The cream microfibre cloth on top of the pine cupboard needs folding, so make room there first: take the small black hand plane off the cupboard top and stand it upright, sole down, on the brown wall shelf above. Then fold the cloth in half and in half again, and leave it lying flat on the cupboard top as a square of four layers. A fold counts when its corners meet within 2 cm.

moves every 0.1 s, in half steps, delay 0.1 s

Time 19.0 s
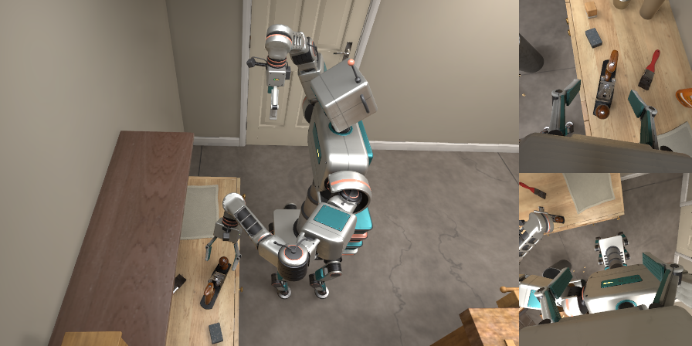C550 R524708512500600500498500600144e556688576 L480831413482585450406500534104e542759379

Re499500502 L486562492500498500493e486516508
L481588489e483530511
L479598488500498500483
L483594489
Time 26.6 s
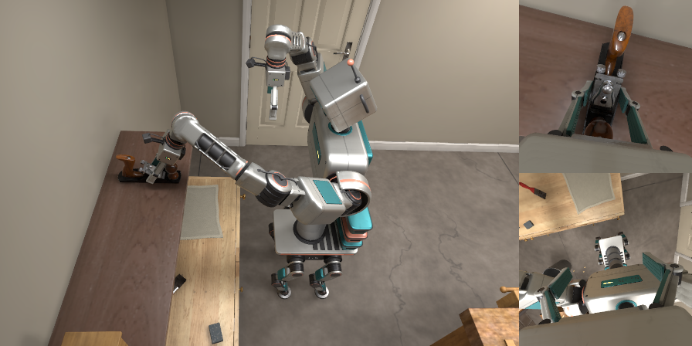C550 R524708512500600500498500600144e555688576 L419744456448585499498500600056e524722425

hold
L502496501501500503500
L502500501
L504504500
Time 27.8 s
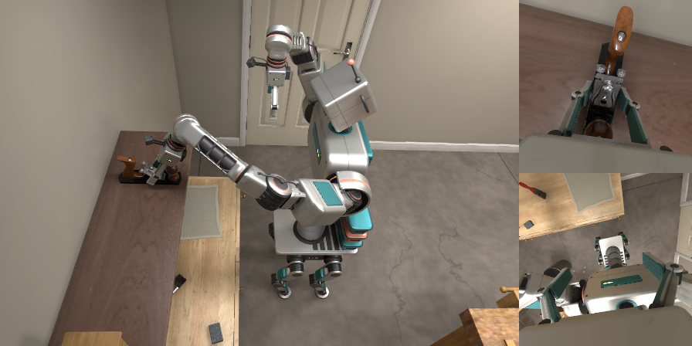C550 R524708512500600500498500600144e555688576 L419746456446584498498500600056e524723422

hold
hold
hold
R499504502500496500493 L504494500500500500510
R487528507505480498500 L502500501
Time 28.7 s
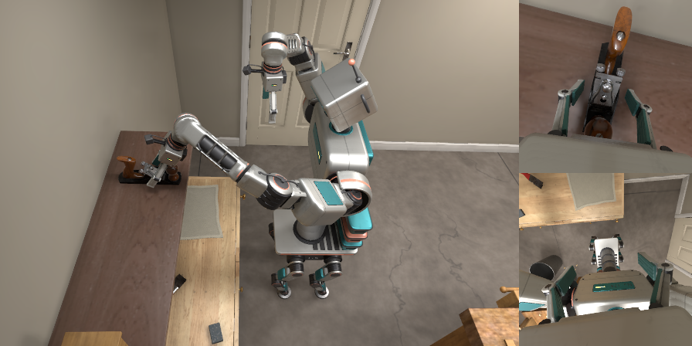C550 R520715514501600505480496598130e550690578 L419745456447585499498500600092e524723423

R455600523509440491493 L528432499
R456600526506442494500 L543402501
R455602528503446495492 L555396503
R453602527500450496500 L573412504
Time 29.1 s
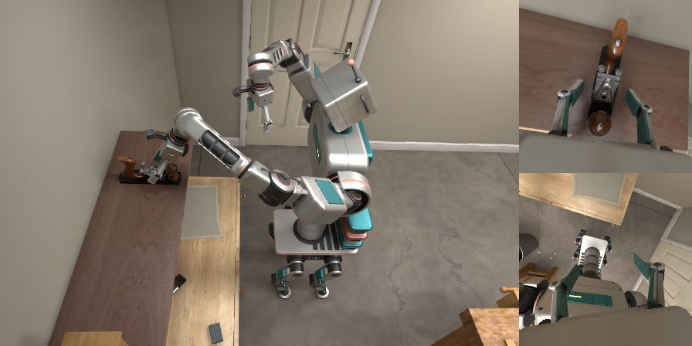C550 R512732518503599512448492585115e540696584 L423737456447585499498500600092e526719424

R452604526498452495493 L594434503
R453602524496454495500 L620462502501498498500
R454602522495458497492 L640486502501496498500
R454602522491462500500 L648516504505484496500
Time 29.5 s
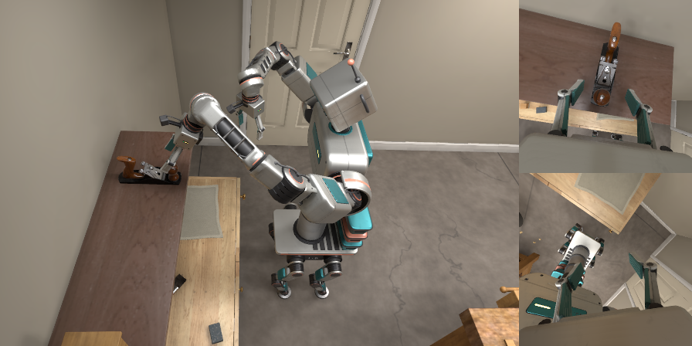C550 R504750522503599512425494566100e529705592 L437724457446584499497500600092e534711419

R452604522490466501493 L647542505509472491494
R450604521490468501500 L629572506514460487500
R448604520490472501493 L604598506518452485488
R449604518490474501500 L565628506518446485500
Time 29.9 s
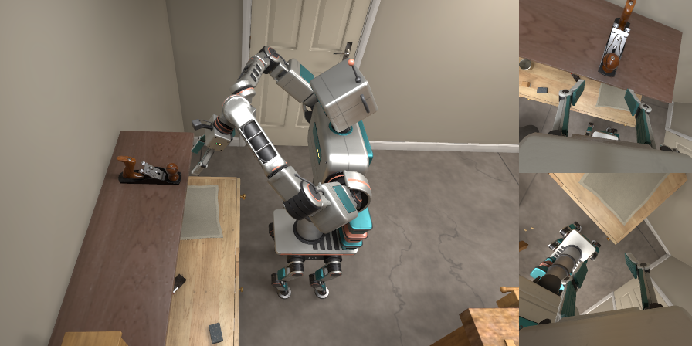C550 R497765525501600508414497551084e520716600 L459727457448585496487497599089e545710404

R449604518489476503494 L533648507520444484494
R449604518489478503500 L513660509520442484500
R450604516491478504493 L503664511519444485493
R453606515494480503500 L503664511518444485500
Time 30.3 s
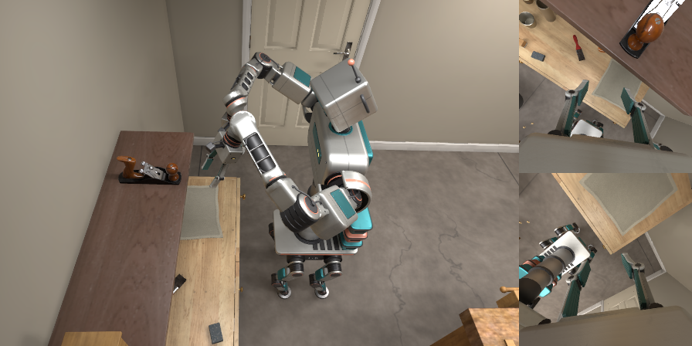C550 R487785529499600502406498535071e514728608 L469752459458590490454488588073e542719398

R456606515494480503494 L504664509517444486494
R456608515495480504500 L506664510518444487500
R456608515495478504495 L506664510518444487494
R458608514498478504500 L506664510518444487500
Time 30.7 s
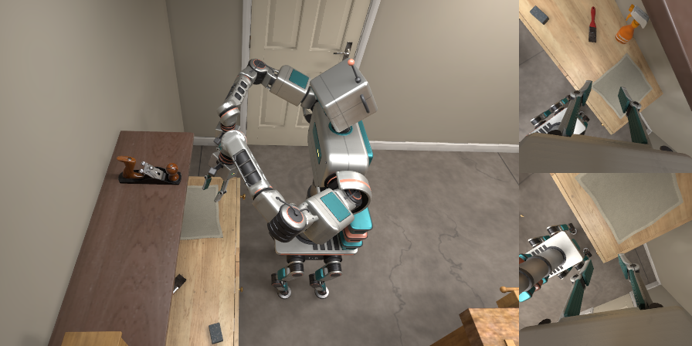C550 R479803531497600498403498524057e510740612 L470779460469594488427485566060e533732397

R460608515499478502495 L509662509518444487493
R462608516501478503500 L509662512518444487500
R461608517503476504495 L510662510518444487494
R463608518503474504500 L512662511518444487500
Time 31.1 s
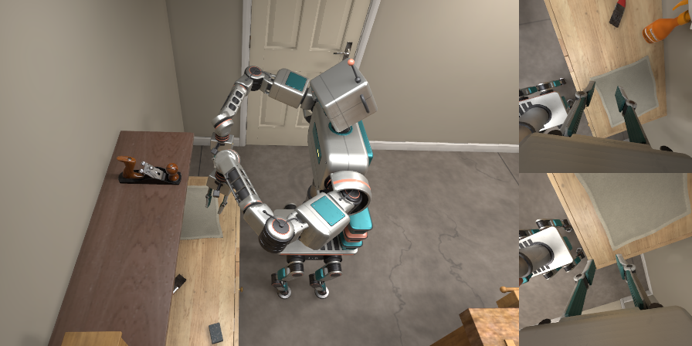C550 R473819533497600497401497513047e507750614 L471804462479597489410485541047e527748397

R462608520504474505495 L512662511518444487497
R463608521504474505500 L512662511520446488500
R465602522504474505500 L512654511517448489500
R477572517504480502500 L510610508513462493500
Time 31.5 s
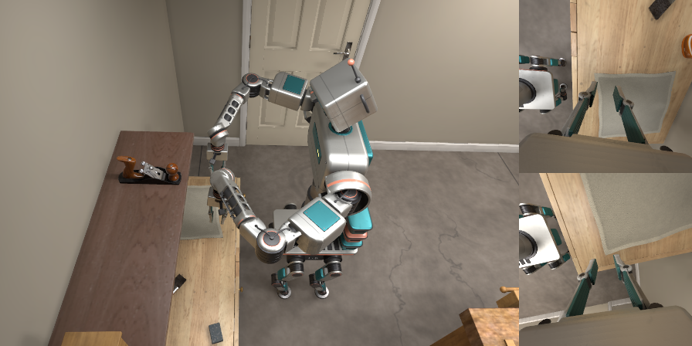C550 R466839537495600498400495496037e506760613 L473834464490599495401491504037e525767396

R488538509 L507558504
hold
hold
hold
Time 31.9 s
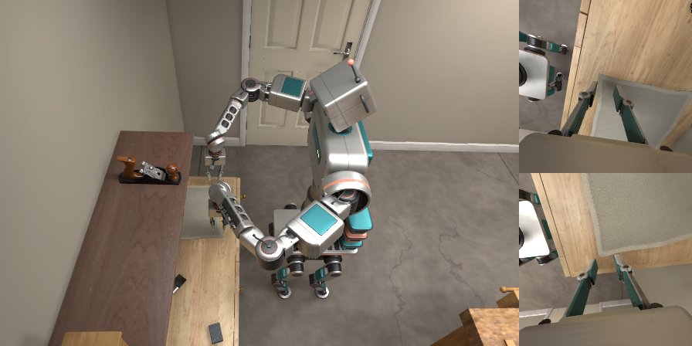C550 R463848539495600499401495487037e505765612 L474848465494600499401494487037e526777396

hold
hold
R511534501500502500500 L508532502
R520566502 L514566503500502500500
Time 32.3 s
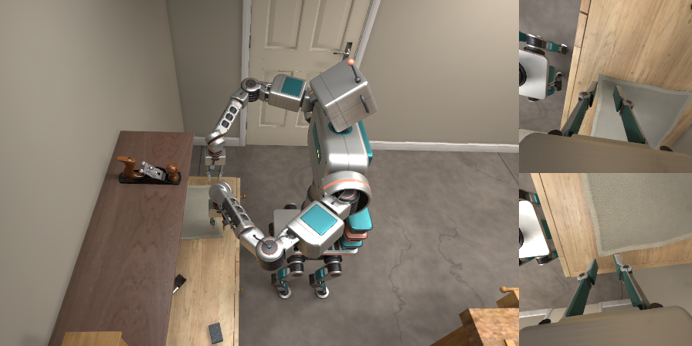C550 R463849539494600499401494487037e505765612 L474848465494600499401494487037e526778396

R521586503 L514584503
R512576500 L508576502
R505556498 L502556501
R501542498 L500542500
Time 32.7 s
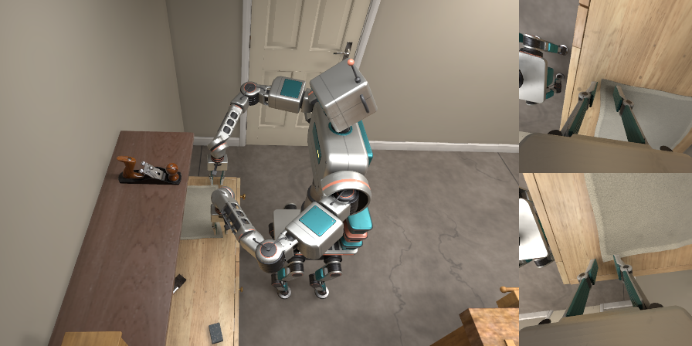C550 R466860539495600499401495488037e505772613 L476860465494600499401494488037e526784396

R500528500 L500528500
R499520502499500502493 L499520502500500500492
R497510501 L497510501
R496508500500500500485 L496506500500500500485
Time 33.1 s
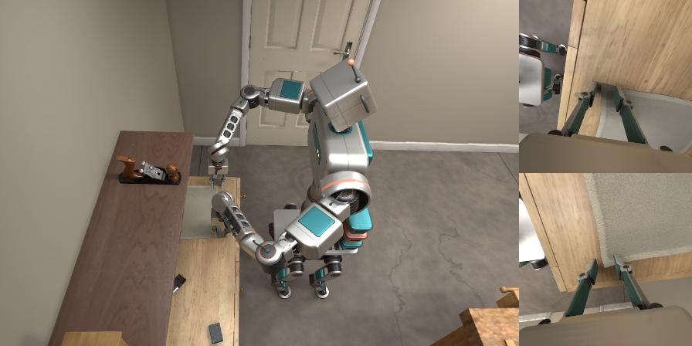C550 R466865539494600499401494488037e505775612 L476865465494600499401494488037e527787397

R494506499 L492504498
R494506499501500498490 L492504498501500498490
R493506501501500498490 L489504499501500498490
R493504501501500498496 L491502500501500498495
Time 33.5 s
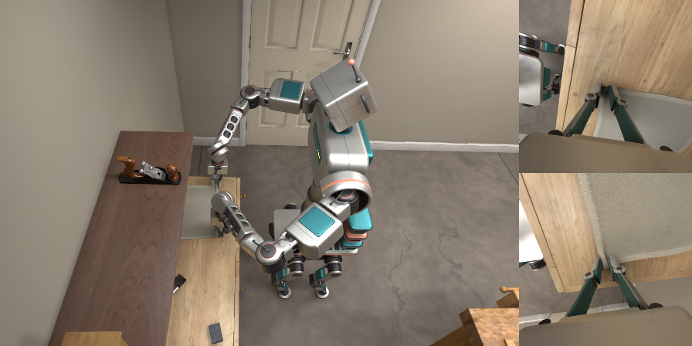C550 R465865539493600499401493488018e505775611 L475865465493600499401493488019e527787397

R491504500 L489502499
R491502500501500498495 L492502498
L492502498
R494502499 L492500498
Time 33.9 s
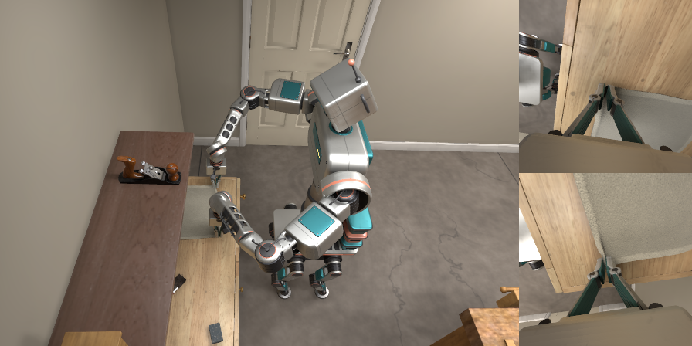C550 R463866539494600499401494488004e505775610 L474866465494600500401494488007e526787398

hold
hold
hold
hold
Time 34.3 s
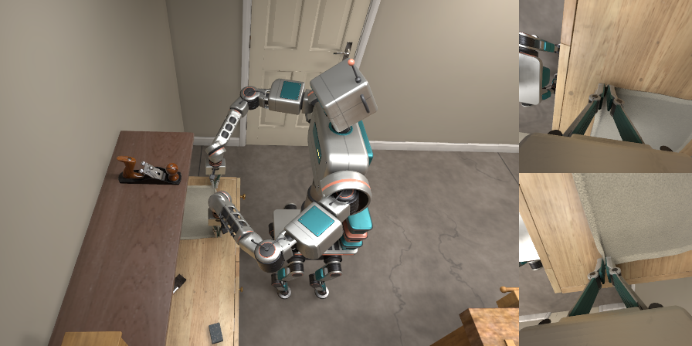C550 R462866539494600500401494488004e505775610 L473865465494600500401494488007e526787398

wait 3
L499502497500500500497
hold
hold
L500504500498500499507
L500504500498500499490
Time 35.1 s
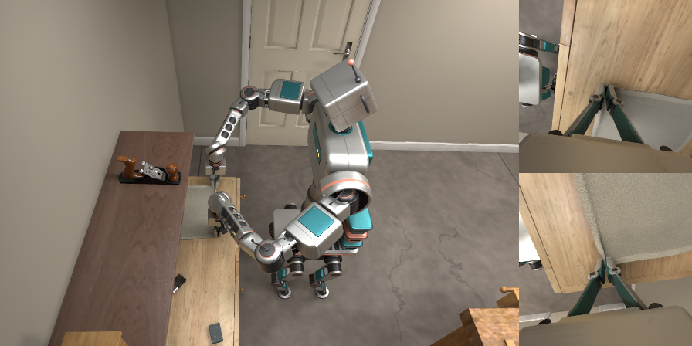C550 R462866539494600500401494488004e505775610 L473865465494600500401494488005e526787398

hold
hold
hold
L503502499500500500500
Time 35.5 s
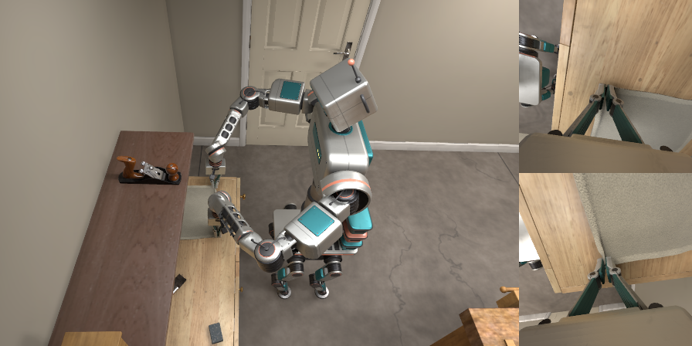C550 R462866539494600500401494488004e505775610 L472865465494600499401494488005e526787398

hold
hold
hold
R514474503499500497500 L515474501499500497500
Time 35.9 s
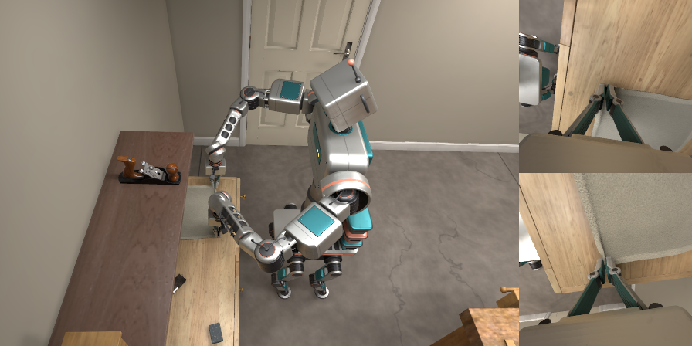C550 R462866539494600500401494488004e505775610 L473865465494600500401494488005e526787398

R529444505501500494500 L530446503501500494500
R545420506500500491500 L543422505500500491500
R552414505500500491500 L552416505500500491500
R562424507 L561424508
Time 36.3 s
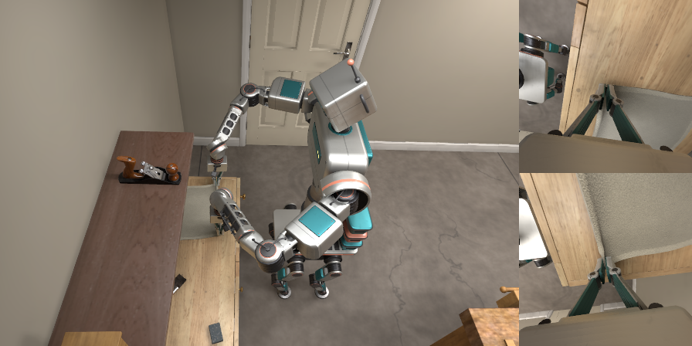C550 R466859539496600499401496488004e505771612 L476858465496600500401496488005e526783396

R572434510501500494500 L572432510501500494500
R587442511 L587442511
R599450511 L599450511
R605456512 L605456512
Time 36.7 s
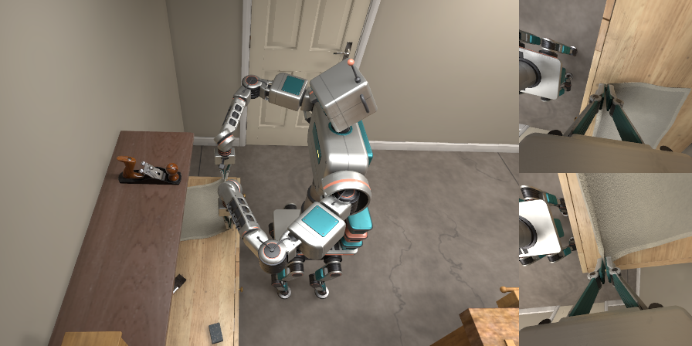C550 R476848540498600499401498488004e507764619 L486847467499600500401499489005e528778392

R604460514502500496500 L603460511
R592462511 L592462511
R574466511 L573466508
R543472505 L544474503
